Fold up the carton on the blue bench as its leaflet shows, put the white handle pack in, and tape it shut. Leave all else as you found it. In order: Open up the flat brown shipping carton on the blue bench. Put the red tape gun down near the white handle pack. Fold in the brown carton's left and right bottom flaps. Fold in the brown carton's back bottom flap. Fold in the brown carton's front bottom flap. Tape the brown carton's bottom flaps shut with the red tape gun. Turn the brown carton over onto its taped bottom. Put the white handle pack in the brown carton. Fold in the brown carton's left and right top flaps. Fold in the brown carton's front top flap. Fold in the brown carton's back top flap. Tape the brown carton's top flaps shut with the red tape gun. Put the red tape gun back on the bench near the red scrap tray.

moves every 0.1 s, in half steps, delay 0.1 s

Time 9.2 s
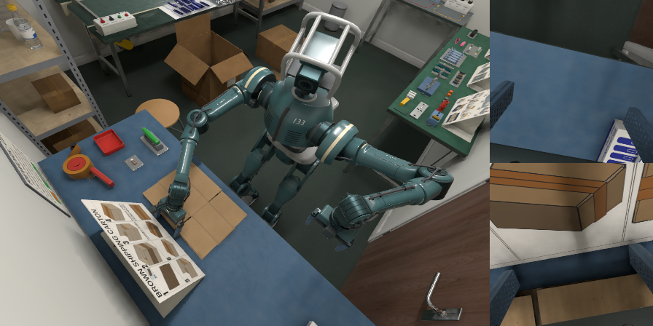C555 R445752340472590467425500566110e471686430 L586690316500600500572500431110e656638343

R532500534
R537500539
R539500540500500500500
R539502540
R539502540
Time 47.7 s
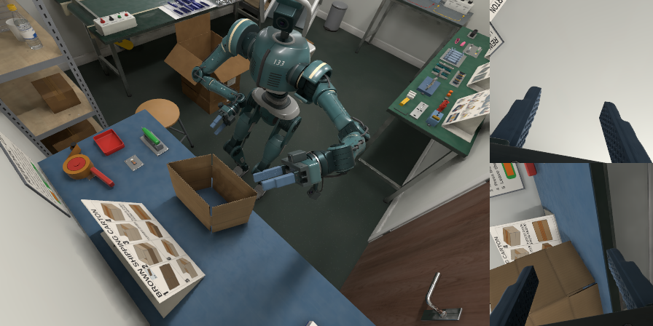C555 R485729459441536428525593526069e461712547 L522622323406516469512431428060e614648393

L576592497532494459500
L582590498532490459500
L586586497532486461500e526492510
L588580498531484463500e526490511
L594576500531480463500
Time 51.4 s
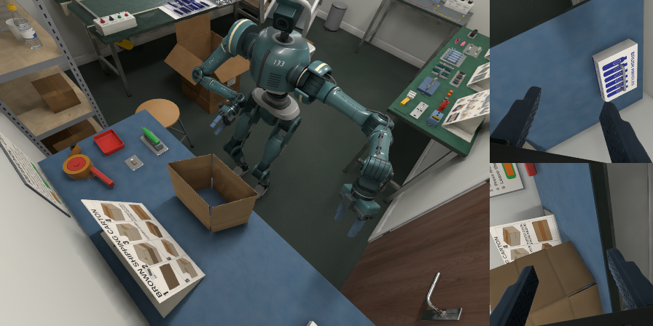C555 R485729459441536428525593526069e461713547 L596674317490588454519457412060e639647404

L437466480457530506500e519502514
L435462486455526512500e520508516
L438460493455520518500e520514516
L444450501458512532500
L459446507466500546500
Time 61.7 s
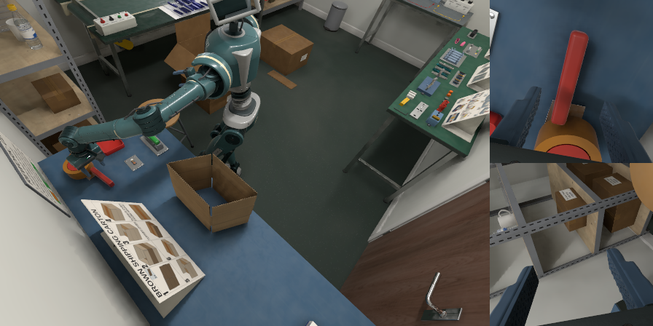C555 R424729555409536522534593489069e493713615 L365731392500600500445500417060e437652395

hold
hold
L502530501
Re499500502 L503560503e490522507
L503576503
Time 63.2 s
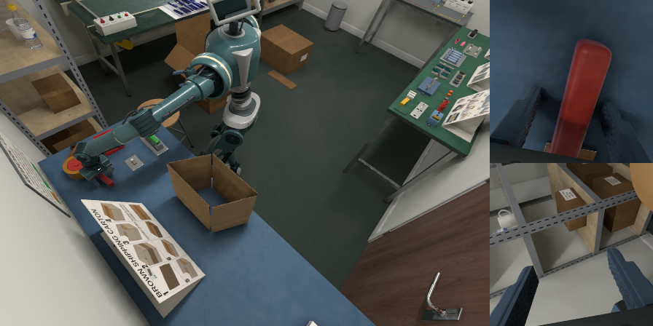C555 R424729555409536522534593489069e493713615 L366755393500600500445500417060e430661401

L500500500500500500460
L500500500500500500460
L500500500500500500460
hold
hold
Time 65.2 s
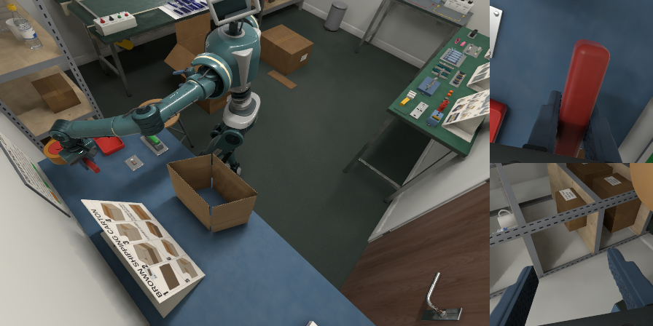C555 R423729555409536522534593489069e493713615 L362720391501600499442500418022e436652396

L481392495501504502500
L481392495501504502500
L483394495501506502500
L483394495
L484392499501504504500
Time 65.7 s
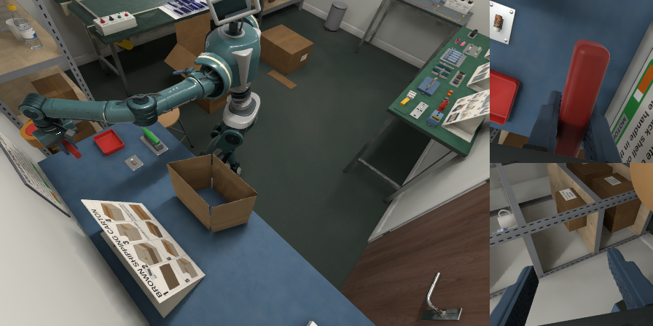C555 R423729555409536522534593489069e493713615 L358692389502600500439501421022e432644399

L488394511501506504500
L498406537501506502500
L512426562501504502500
L522454583501504502500
L531478594501506502500e532502474
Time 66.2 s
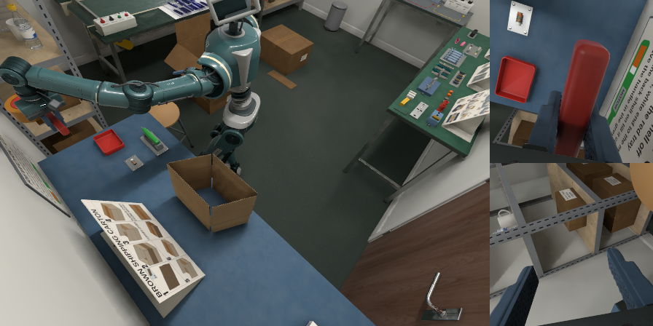C555 R423729555409536522534593489069e493713615 L358669398501600499436500424022e429636404

L536494600e527504477
L535498595504504501500e517508484
L522500560e511506491
L506500523
hold
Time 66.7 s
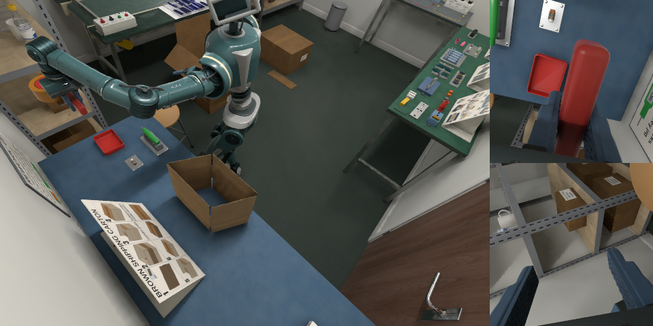C555 R423729555409536522534593489069e493713615 L365668419501600499433500426022e433636400

hold
hold
L501496502503500505500 B499502504
B496505513
L501498498503500505500 B493509523
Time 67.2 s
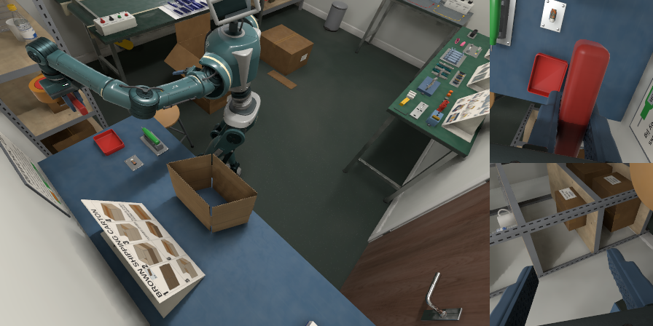C555 R423730554409536521534593489069e492713615 L366668418501600499433500425022e434636399

B490512533
B487516542
B484519550
L501496498 B482521557
B480523564
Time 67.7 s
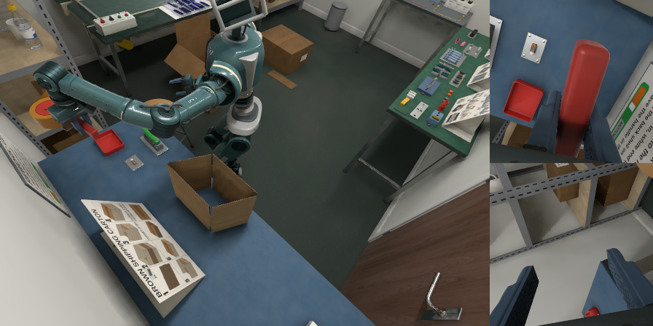C555 R422729531407536508535593494069e482713604 L385668388500600500445500416022e453636382

B478525570
B476527575
B475528579
B474529581
B474530582
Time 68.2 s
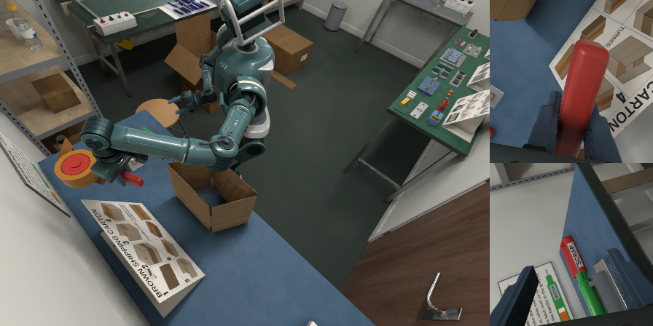C555 R429729490408536482535593504069e467713577 L432668342500600500470500405022e497636356

B474530582
B474529581
B474528578
B476527575
B478525571
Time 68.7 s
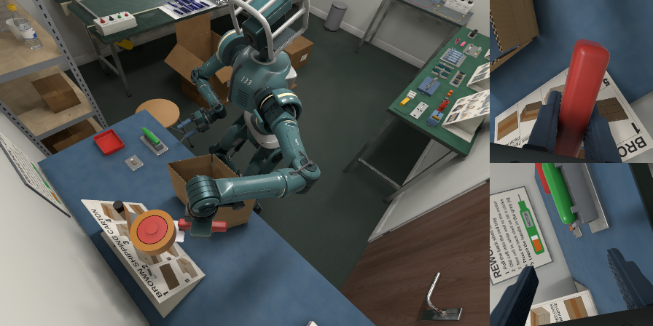C555 R448729449418536456533593515069e459713543 L496668309500600500500500400022e555636341

B479524566
B481522559
B484519551
B487516544
B490513535
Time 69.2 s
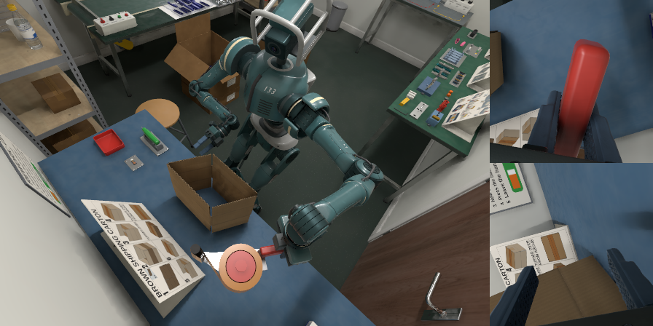C555 R471729423430536439528593521069e461713517 L548668297500600500522500402022e600636342

B492509526
B495506516
L498496501499500502500
hold
hold
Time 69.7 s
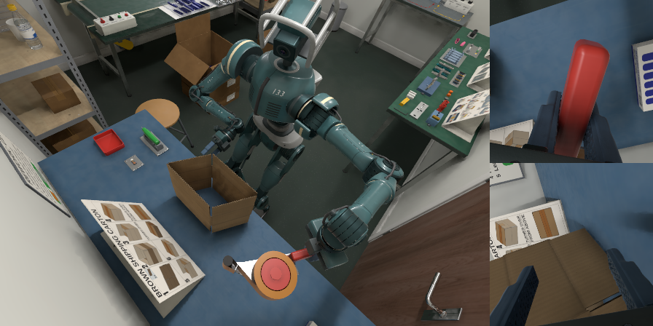C555 R478729417434536434527593523069e462713507 L565668296500600501529501404022e616636345

L498496501
hold
hold
hold
L502542499
L503586497
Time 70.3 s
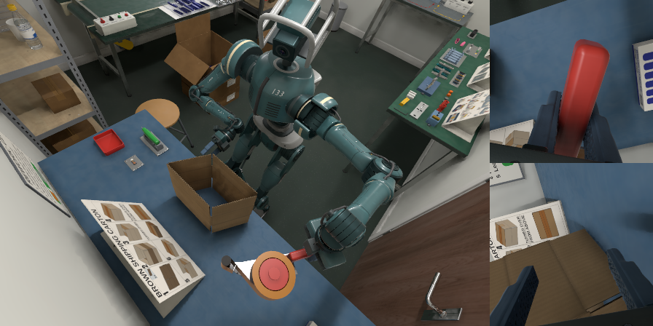C555 R478729417434536434527593523069e462713507 L564668296500600501528500404022e616636345

L504608493
L502606492
L504604495
L504604495
L504604493
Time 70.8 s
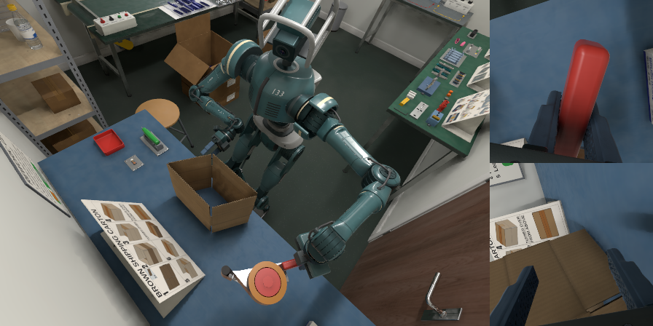C555 R478729417434536434527593523069e462713507 L565695295501600501528501404022e620645345

L504604495497502503500e499512498
L504604495e491510493
L502602494e488516492
L504604495e480524488
Re502502501 L502604494e474526489
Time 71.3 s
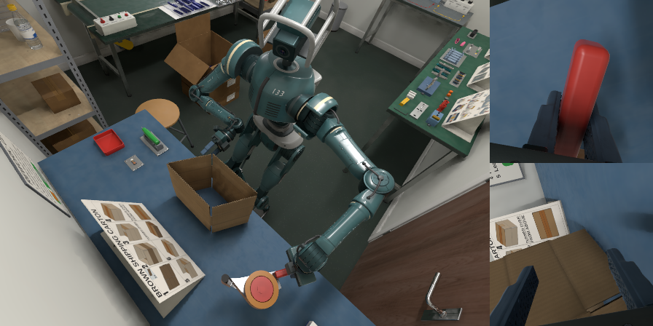C555 R478729417434536434527593523069e462713507 L566724293501600501528500404022e618649344

L501604496e471528485
L499598498e468532489
L499572498
L499542498
L498526499
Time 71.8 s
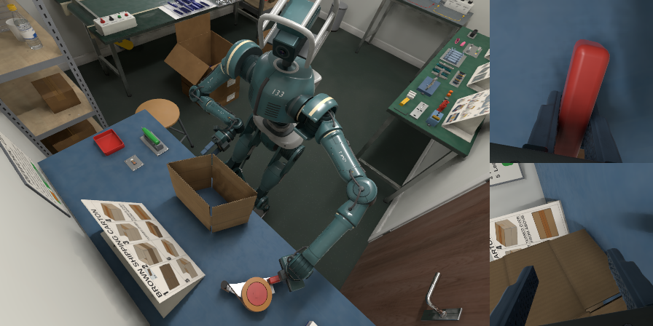C555 R478729417434536434527593523069e463713507 L566750293501600501528501404022e610657341

L500526500
L498516499
hold
hold
L500498500499500502500
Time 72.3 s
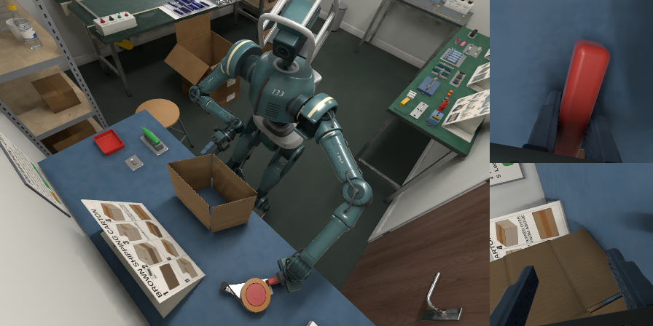C555 R478729417434536434527593523069e462713507 L566755293499600500528500404022e608659340

hold
hold
hold
L500500500500500500538
hold
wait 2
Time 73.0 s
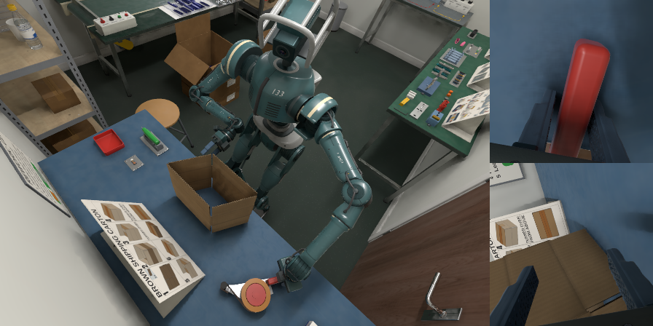C555 R478729417434536434527593523069e462713507 L566755293500600500528501404036e608659340

hold
hold
hold
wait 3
L500490500
L500462500
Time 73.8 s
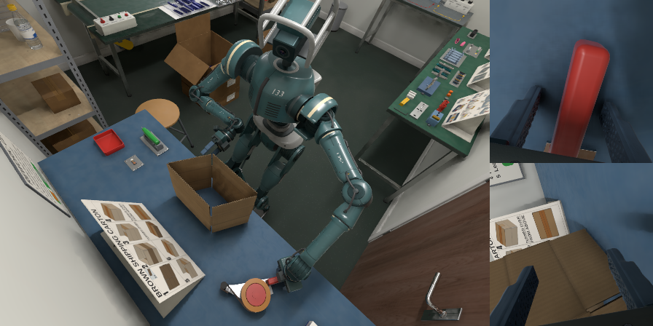C555 R478729417434536434527593523069e462713507 L566755293499600500528500404060e608659340

L500436500
L500426500
L499426502501500498500
L500424500
L500436500
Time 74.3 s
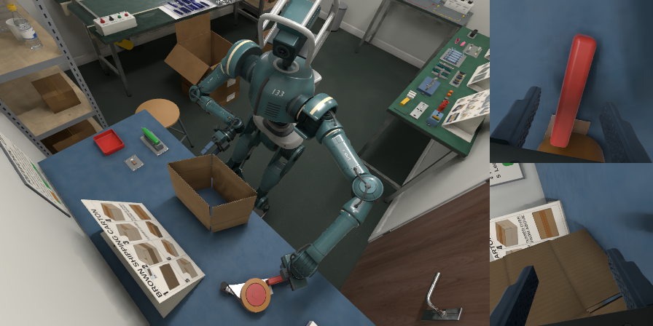C555 R478729417434536434527593523069e462713507 L566740293500600500528500404060e614654342

L500466500500500500500
hold
hold
hold
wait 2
L502502501
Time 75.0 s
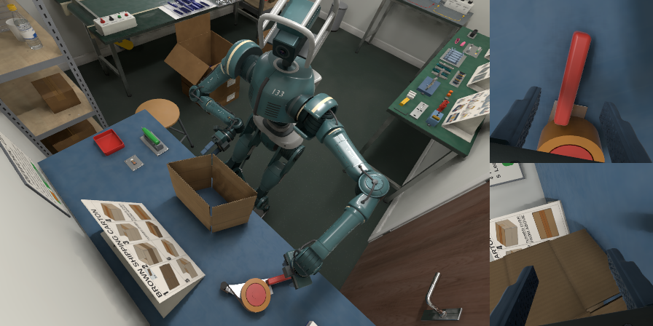C555 R478729417434536434527593523069e462713507 L566731293500600500528500404060e617652343

hold
hold
hold
R486474490491492502540 L490490512501524504460
R473450478482484503500 L479480521504548509460
R468438474480480503500 L474474524503558511460
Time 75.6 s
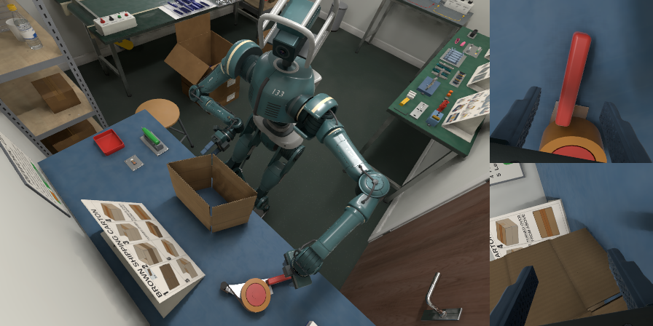C555 R477727416435534432526594522074e461712508 L566731294499600500521501402058e618652343

R470438475482480503500 L474474524501558513460
R469436477482480505500 L476476524501558513461
R473436478482478503500e463446527 L476476524501558513500
R474434480482476503500e465442529 L476476524499558512500
R476432481482476503500e470444531 L476474524498558514500
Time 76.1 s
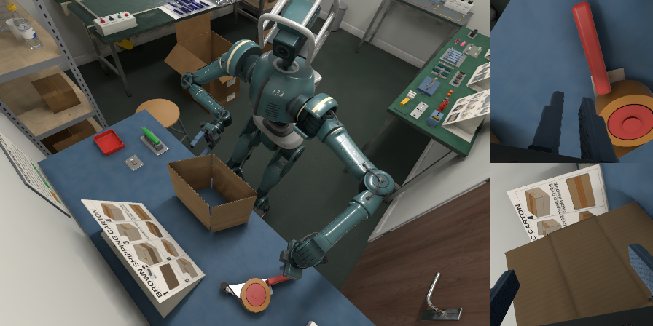C555 R469711409449519416520598510109e451700515 L559724300489599505468501405013e621652345

R480434482484476504500 L476474524496558513500
R482432482486474506500 L477476523496558513500
R482432484486472506500 L476476524496558513500
R483430487486472506500 L478476525494556515500e503494503
R487430488488470507500 L478476525493556517500e505492504
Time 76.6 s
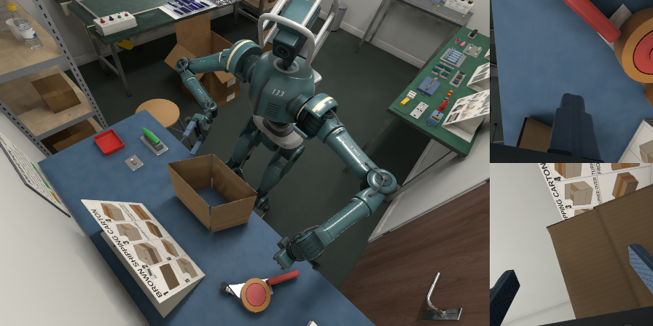C555 R464692405470504405515599499109e445685523 L553717307481598511424492436000e623652346

R491430487490468507500 L476474524493556517500
R495430488491466508500 L476476524491556516500
R499432489493464509500 L476476524491556516500
R503436490497462512500 L476476524491556518500
R505440491499460512500 L476474524489556518500
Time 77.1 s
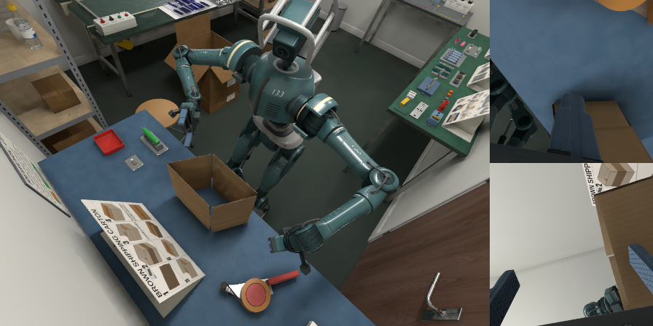C555 R462674402499494400509599494109e443675529 L547711313473595516405476482000e624651346

R509448492502460513500 L476474524488556520500
R513456491504462514500 L476474524488556520500
R517466490508464517500 L478476525488554520500
R520476489512464518500e485480467 L478476525486554519500
R518486488516466517500e484478460 L478476525486554521500
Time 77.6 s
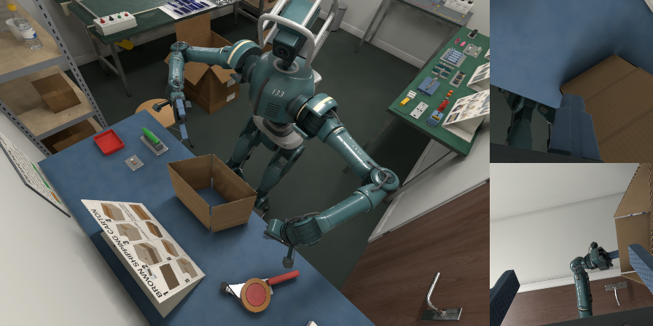C555 R464661399534499406497600498109e440668526 L541704320466591522415460534000e624651346

R518492487518468518500 L476474524486554521500
R519500485519470520500 L477474523486552521500
R519506483523474521500 L478474525485552523500
R519514483526478524500 L478474525483552524500
R518518480526480524500 L478476525483552524500
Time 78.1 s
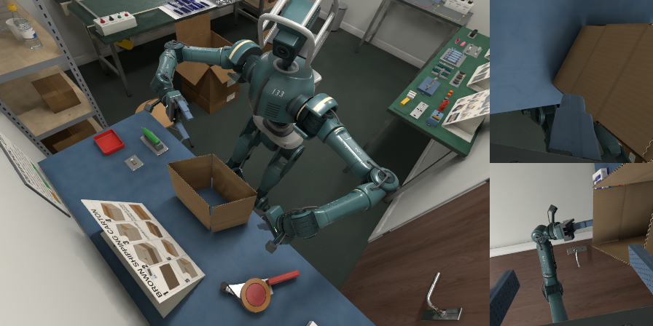C555 R469660395558522421478597512109e436661513 L535697327461587529451454574000e623650346

R514520479528484525500 L476476524483552524500
R512522479530488525500 L477476523483552522500e492490498
R513522477530490525500 L478474525483550524500
R511522476530492525500 L478472525482550526500
R510520478532496526500 L478474525480550526500
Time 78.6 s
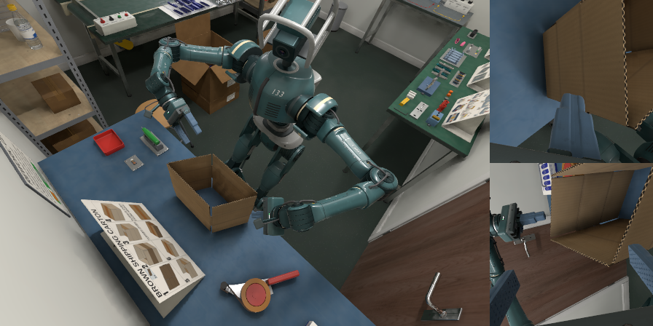C555 R473665390559555440454583531109e436649496 L529690333457583535502462593000e621649345

R508518479532500526500 L478476525480550526500
R507514481530504525500 L478476525480550526500
R507510483530506525500 L478474525482548528500
R507506483532508528500 L479474523482548528500
R508504486528508525500 L481476522482544526500
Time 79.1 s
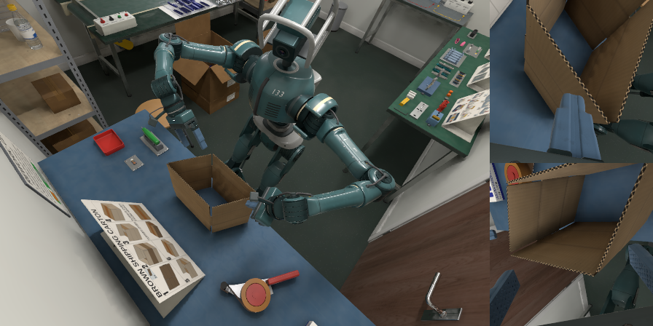C555 R475670385543581460438558553109e441635480 L523684340454579541551485585000e618648344

R504502493517506515500 L488486513489528518500
hold
hold
R500500500500500500500
R502504499 L500504500500500500500
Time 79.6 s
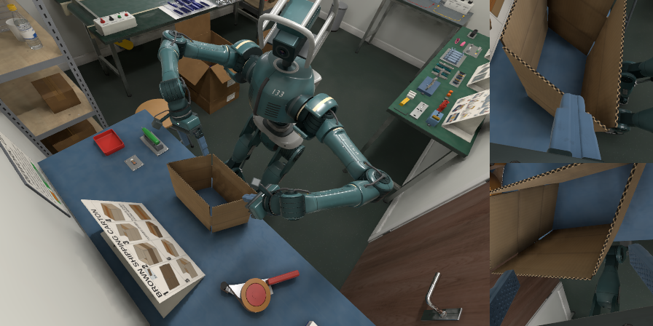C555 R476670383531591471434543562109e446629472 L520680343453576545569500572000e616648343

R501526498 L499524496
R499552498500502500500e494514500 L498550493500502500500
R497572497 L497572495
R499576498 L496576499
R510556493 L491552508
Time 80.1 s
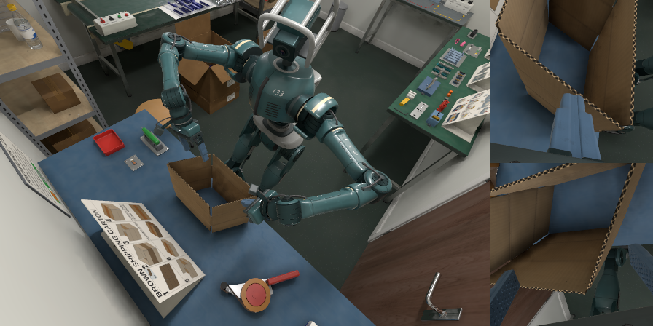C555 R476680382530591470435542563109e445632472 L520690342454576545570500572000e616650343

R519526483 L482520518
R523508477 L479502523
R521502477 L477498523e485490496
R523502477 L477498523
R527504477 L475498522
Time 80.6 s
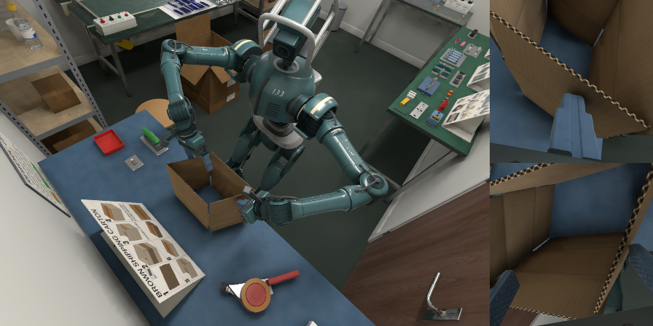C555 R480688378530591471435542563110e446635467 L516696346454576545570500572000e613651342

R528510475 L474502524500500500500
R526514476 L472504525
R525516478 L471510527
R525518478 L474514526
R524524480502500501500 L479518521501500502500
